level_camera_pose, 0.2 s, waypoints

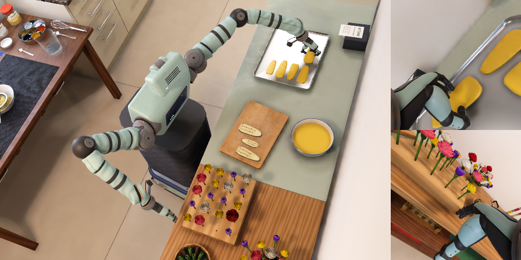R -424 1614 501, -4 100 3, 85 5 -52, 81, tips 13 -10 103, 18 89 104, 3 90 105. L 320 1657 1337, 0 100 0, -91 0 41, 26, tips 13 -14 90, 13 -66 91, 5 -37 54. Base. Camera 1672, -16 86 49, 98 18 0
R394903375496600503585505448081t500500500i500500500m500500500 L580914584500600500409500541026t500500500i500500500m500500500 B500500500

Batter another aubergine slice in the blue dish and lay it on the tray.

L580915584500600500409500541010t500497499i501503499
